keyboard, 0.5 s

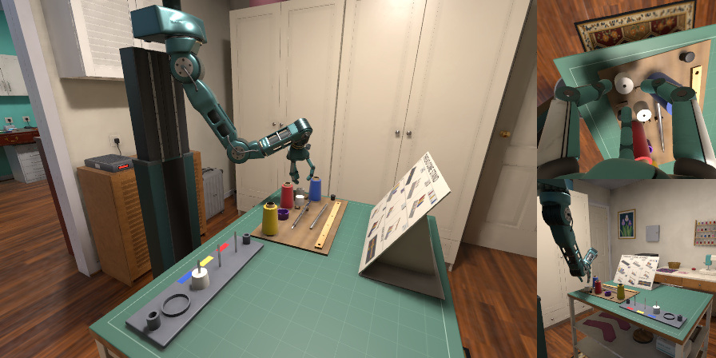R 147 358 1069, 17 98 4, 36 -2 -93, 49, tips 0 -33 153, 28 16 152, -29 17 153. Base. Camera 452, 0 32 95, 100 0 0

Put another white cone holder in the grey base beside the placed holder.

> f47 s2 k2 j9
